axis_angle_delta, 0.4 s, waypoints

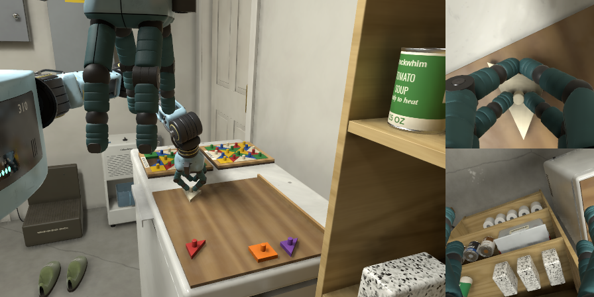R 406 -267 398, 0 0 -100, 0 100 0, 112, tips 19 -66 131, 19 66 131, -19 66 131, -19 -66 131. L 417 353 43, 4 42 -90, 99 -10 0, 0, tips 19 6 131, 19 -7 131, -19 -13 131, -19 11 131. Base. Camera 474 -575 473, 4 95 -32, 100 -3 2

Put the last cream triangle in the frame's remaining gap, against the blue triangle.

right position: 0.0 0.0 0.0; rotation: 0.21 -0.98 -0.01 0.1
left position: 0.1 0.0 2.9; thumb: 0.0 -0.3 -0.2; index: 0.0 0.5 -0.2; middle: 0.0 0.8 -0.3; ring: 0.0 -0.7 -0.3
base: 0.0 0.0 0.0
